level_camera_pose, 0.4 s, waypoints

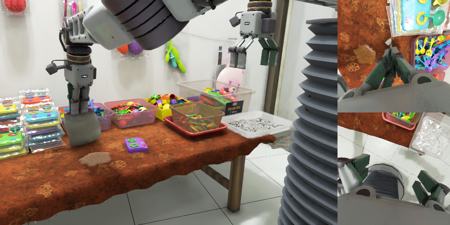R 244 94 754, 0 100 0, 87 0 50, 112. L -278 228 778, -15 98 16, -64 -22 73, 2. Camera 724, 0 30 96, 100 -1 0
R561524438500600500587500550112 L430557444485598516436478573002

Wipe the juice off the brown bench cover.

L436562438494600506434492575004
